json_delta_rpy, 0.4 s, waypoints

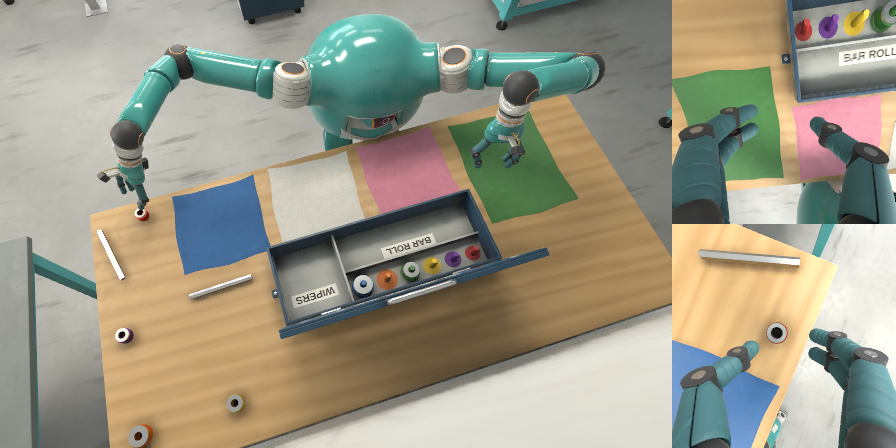R 316 -719 92, 22 -33 -92, -82 -58 1, 55, tips 0 -37 145, 12 36 146, -12 36 146. L 400 268 214, 19 1 -98, 0 -100 -1, 58, tips 0 38 145, 12 -37 147, -12 -37 147. Base. Camera 931 -187 1180, -39 3 -92, 12 99 -2

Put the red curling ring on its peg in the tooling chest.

{"right": {"position": {"x": 19.4, "y": -5.3, "z": -63.7}, "thumb": {"thumb_x": 0.0, "thumb_y": -0.3, "thumb_z": 0.0}, "index": {"index_x": 0.0, "index_y": 0.3, "index_z": 0.0}, "middle": {"middle_x": 0.0, "middle_y": 0.3, "middle_z": 0.0}}, "left": {"position": {"x": 0.0, "y": -0.1, "z": -0.1}, "grip": 0.45, "thumb": {"thumb_x": 0.0, "thumb_y": -0.3, "thumb_z": 0.0}, "index": {"index_x": 0.0, "index_y": 0.4, "index_z": 0.0}, "middle": {"middle_x": 0.0, "middle_y": 0.5, "middle_z": 0.0}}, "base": {"forward": 0.0, "left": -0.1, "turn_left": 0.0}}
